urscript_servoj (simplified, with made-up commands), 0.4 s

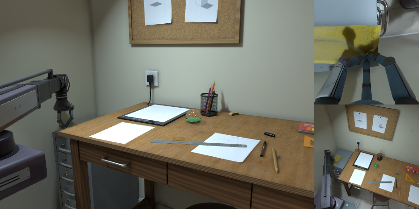R joints -33 130 130 0 -90 -109, 634 386 657, 0 0 -100, -79 61 0, 3, tips 0 -8 145, 7 7 145, -10 6 145. Torso joints 423. Camera -337 -832 1112, 82 52 -23, 53 -85 -2
servoj([-0.5840, 0.130, 0.130, 0.0008, -1.5702, -1.9000])
rq_move(250)
set_thumb([0.000, -0.008, 0.145])
set_index([0.007, 0.007, 0.145])
set_middle([-0.010, 0.006, 0.145])
set_torso([0.423])

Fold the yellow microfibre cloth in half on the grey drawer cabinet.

servoj([-0.5926, 0.129, 0.129, 0.0013, -1.5704, -1.8913])
rq_move(213)
set_thumb([0.000, 0.012, 0.132])
set_index([-0.015, -0.009, 0.125])
set_middle([0.015, -0.009, 0.125])
